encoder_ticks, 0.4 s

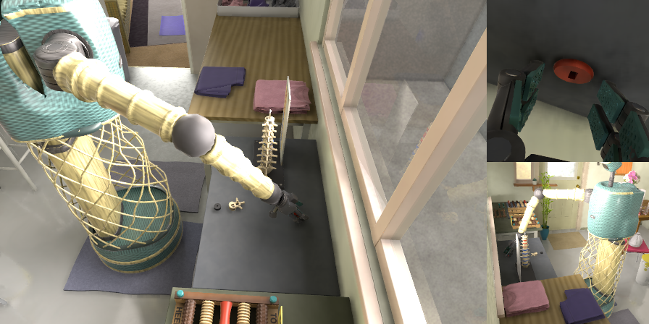R joints 87 45 32 77 -5 15 -49, 855 -494 32, 64 2 -77, -3 100 0, 62. Torso joints 814. Base. Camera 462 -1223 1171, 13 68 -72, 98 -19 0
3039,2556,2416,2924,1988,2218,1487,62,814,0,0,2048

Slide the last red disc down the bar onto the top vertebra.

3038,2555,2418,2921,1987,2217,1488,36,814,0,0,2048
